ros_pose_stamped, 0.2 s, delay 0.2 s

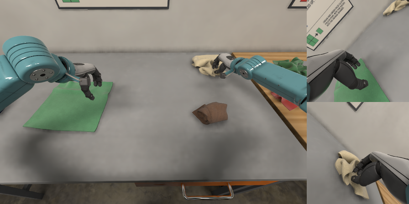R 782 -330 848, 44 4 -90, 89 9 44, 11, tips 15 34 124, 21 60 125, 4 61 125. L 538 213 927, 7 0 -100, -99 8 -7, 50, tips 15 -14 125, 21 -79 125, 4 -79 125. Base. Head 0 49. Camera 191 0 1255, 66 0 -75, 0 -100 0
right_pose: {position: {x: 0.7820, y: -0.3299, z: 0.8476}, orientation: {x: 0.653, y: 0.722, z: 0.168, w: 0.153}}
right_gripper: {position: 0.0113}
right_thumb: {thumb_x: 0.0152, thumb_y: 0.0342, thumb_z: 0.1242}
right_index: {index_x: 0.0211, index_y: 0.0602, index_z: 0.1255}
right_middle: {middle_x: 0.0042, middle_y: 0.0607, middle_z: 0.1247}
left_pose: {position: {x: 0.5378, y: 0.2132, z: 0.9268}, orientation: {x: -0.679, y: 0.733, z: -0.024, w: 0.023}}
left_gripper: {position: 0.0502}
left_thumb: {thumb_x: 0.0155, thumb_y: -0.0139, thumb_z: 0.1246}
left_index: {index_x: 0.0211, index_y: -0.0790, index_z: 0.1252}
left_middle: {middle_x: 0.0043, middle_y: -0.0793, middle_z: 0.1252}
base: {forward: 0.0000, left: 0.0000, turn_left: 0.000}
head: {pan: 0.001, tilt: 0.850}

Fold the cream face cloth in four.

right_pose: {position: {x: 0.7774, y: -0.3200, z: 0.8446}, orientation: {x: 0.658, y: 0.720, z: 0.161, w: 0.148}}
right_gripper: {position: 0.0150}
right_thumb: {thumb_x: 0.0143, thumb_y: 0.0304, thumb_z: 0.1251}
right_index: {index_x: 0.0208, index_y: 0.0602, index_z: 0.1255}
right_middle: {middle_x: 0.0042, middle_y: 0.0598, middle_z: 0.1257}
left_pose: {position: {x: 0.5382, y: 0.2129, z: 0.9266}, orientation: {x: -0.679, y: 0.733, z: -0.023, w: 0.023}}
left_gripper: {position: 0.0503}
left_thumb: {thumb_x: 0.0156, thumb_y: -0.0139, thumb_z: 0.1245}
left_index: {index_x: 0.0210, index_y: -0.0791, index_z: 0.1252}
left_middle: {middle_x: 0.0042, middle_y: -0.0790, middle_z: 0.1257}
base: {forward: -0.0001, left: -0.0002, turn_left: 0.000}
